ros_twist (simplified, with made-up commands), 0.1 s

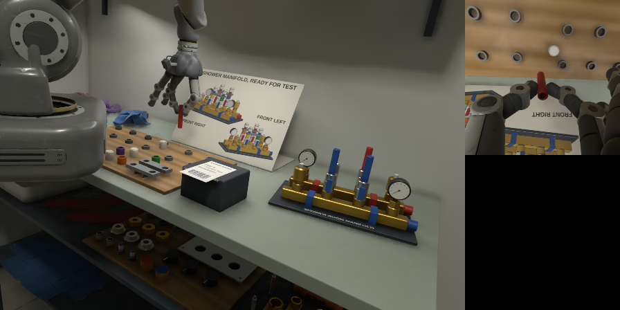R 387 457 147, -3 4 -100, -61 79 5, 9, tips 0 -18 175, 30 101 174, 0 15 177, -30 102 173. Camera 172 -561 330, 36 88 -30, 93 -34 12

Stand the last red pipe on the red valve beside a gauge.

twist: {linear: {x: 0.144, y: -0.184, z: 0.035}, angular: {x: 0.00, y: 0.00, z: 0.00}}
gripper: {position: 0.000}
thumb: {thumb_x: 0.000, thumb_y: 0.000, thumb_z: 0.000}
index: {index_x: 0.000, index_y: 0.000, index_z: 0.000}
middle: {middle_x: 0.000, middle_y: 0.000, middle_z: 0.000}
ring: {ring_x: 0.000, ring_y: 0.000, ring_z: 0.000}
